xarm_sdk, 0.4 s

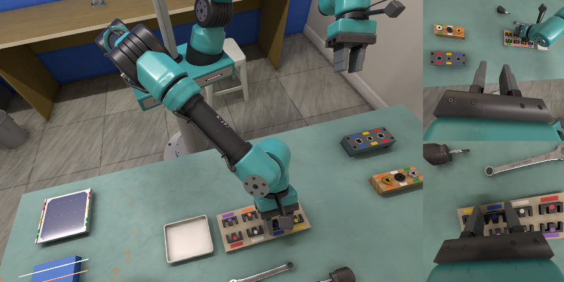R 852 -40 53, 53 -12 -84, -23 -97 0, 41. L 661 267 290, 62 -39 -68, -38 -91 17, 28. Camera 953 -221 663, -56 20 -80, 45 89 -9
right.set_servo_cartesian([852.3, -39.7, 52.9, 180.0, -33.2, -13.0])
right.set_gripper_position(373)
left.set_servo_cartesian([661.4, 267.2, 289.9, 165.7, -45.5, -12.6])
left.set_gripper_position(252)

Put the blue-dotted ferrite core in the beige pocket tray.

right.set_servo_cartesian([852.4, -39.8, 44.2, 180.0, -33.3, -12.9])
right.set_gripper_position(284)
left.set_servo_cartesian([661.5, 267.1, 289.9, 165.7, -45.5, -12.6])
